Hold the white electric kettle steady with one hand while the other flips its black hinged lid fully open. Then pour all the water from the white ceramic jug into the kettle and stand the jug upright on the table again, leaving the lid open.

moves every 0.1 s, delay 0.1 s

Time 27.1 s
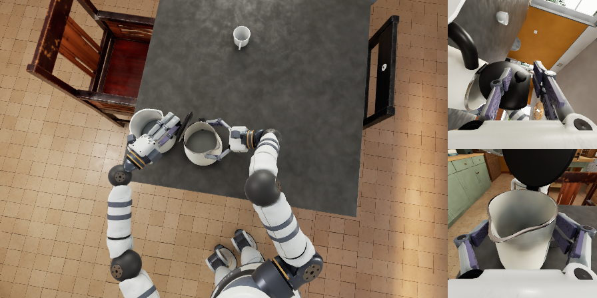C580 R488736302406532505506501600110e527668256 L462709309565512575487405527042e430712199

hold
L499501499
R500501500 L497500498
R501500500 L492499496
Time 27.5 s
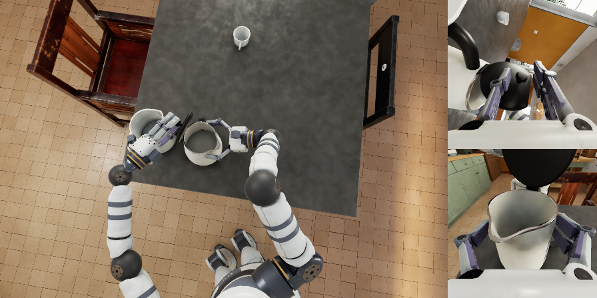C580 R488736302405532505506501600110e527668256 L462709309565512575487405527042e430712199

R502499500 L487498494
R505498501 L482498492
R508498502 L480498490
R513498503501501500494 L481498491
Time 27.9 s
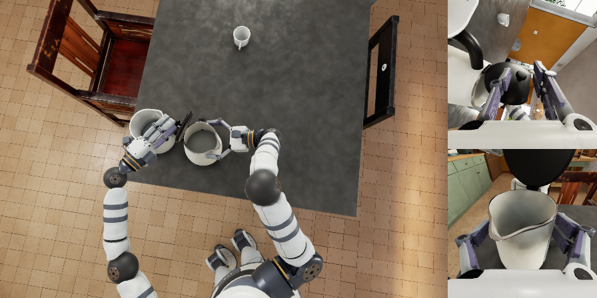C580 R489736302406533504505501600108e528668256 L457709307565512575487405527042e427712197

R516499505 L486498493
R519500506 L491498495
R518500506
R511500503
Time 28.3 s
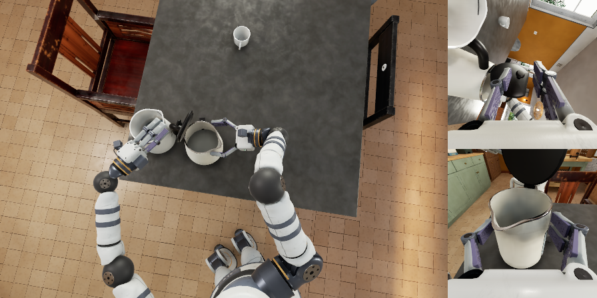C580 R495736303406533505506501600101e531668258 L451708304565512575487405527042e424712195

L500500500
hold
R500500500
R502497499
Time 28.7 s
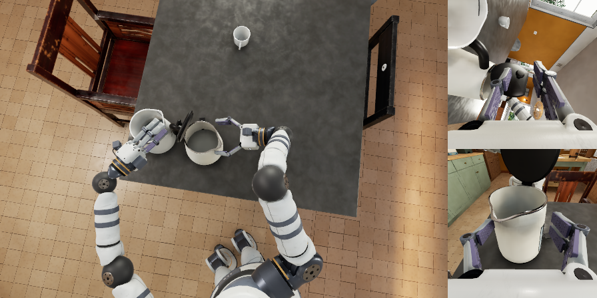C580 R498736304406533506506500600102e532668259 L451708303565512575487405527042e424712195

R505494497500500500493
R509487494500501499500
R512482493499502498483
R511477495498505494500
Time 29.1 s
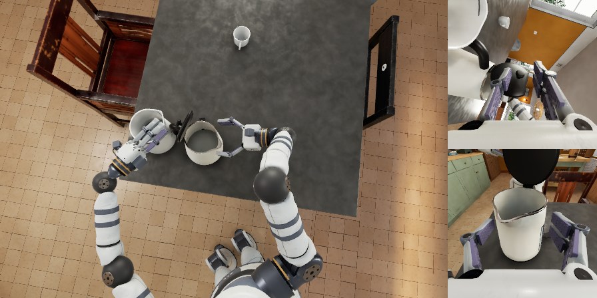C580 R500733303406533507507501600102e533666258 L451708303565512575487405527042e424712195

R508477500497508490470
R501477506496512486500
R496480512496515483480
R488483517495516482500
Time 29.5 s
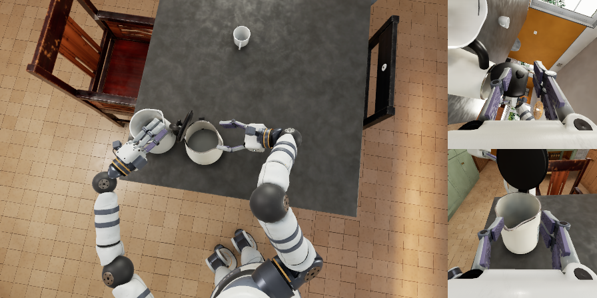C580 R502724303413547516520503598067e529657247 L451708303565512575487405527042e424712195

R482487520495516482490
R477492522496515484500
R476497522497513486500e477510484
R480499517498510490500e487507492
